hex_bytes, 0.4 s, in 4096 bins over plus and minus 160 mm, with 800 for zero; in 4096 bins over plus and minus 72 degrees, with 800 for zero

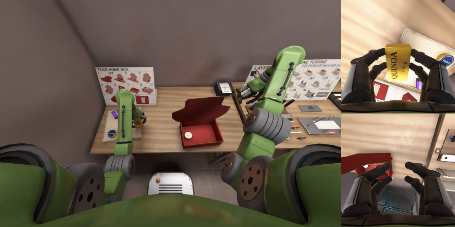R 417 510 418, -18 98 -1, 98 18 8, 30, tips 18 -23 147, 18 23 147, -18 23 147, -18 -23 147. L -221 673 358, 0 100 1, -88 0 -47, 49, tips 18 32 146, 18 -33 146, -18 -33 146, -18 33 146. Base. Head 0 57. Camera 781, 0 84 54, 100 0 0

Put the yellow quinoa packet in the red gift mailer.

800800800800800800C2C800800800800800800800800800800800800C804B37667FB7FD8A5BA1800800800800800800800800800800800800800800800800800
